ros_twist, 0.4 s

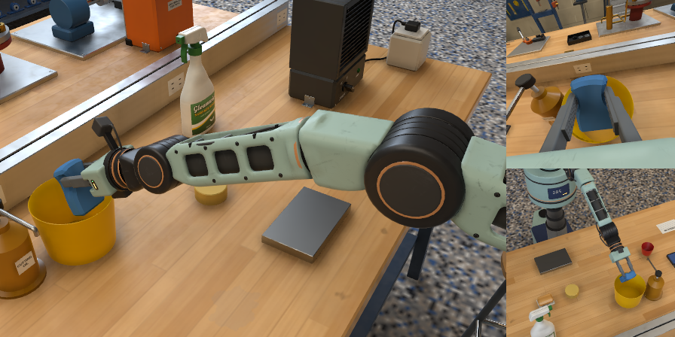R 998 51 167, 90 5 -42, 5 -100 0, 37. Camera 344 539 740, 41 -69 -59, -85 -52 1

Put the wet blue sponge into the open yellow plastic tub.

twist: {linear: {x: 0.017, y: 0.001, z: -0.101}, angular: {x: 0.00, y: 0.00, z: 0.00}}
gripper: {position: 0.035}
